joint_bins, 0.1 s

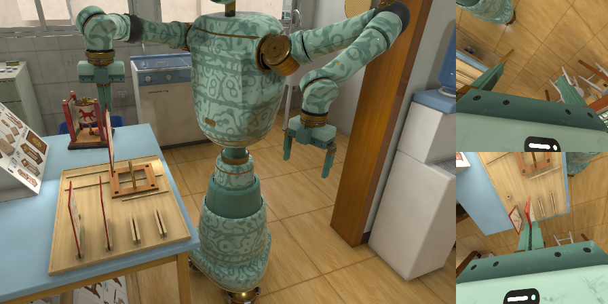R joints 107 -7 -91 44 -123 119 129, 558 30 406, 5 -2 -100, -88 48 -5, 3. L joints 38 121 -56 130 120 -70 34, 239 485 290, 1 -1 -100, -1 100 -1, 110. Torso joints 389. Base. Camera 897 844 717, -62 -62 -48, -71 70 2

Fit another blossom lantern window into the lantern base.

128 129 128 130 128 128 129 0 128 128 128 129 128 128 129 255 128 127 125 118
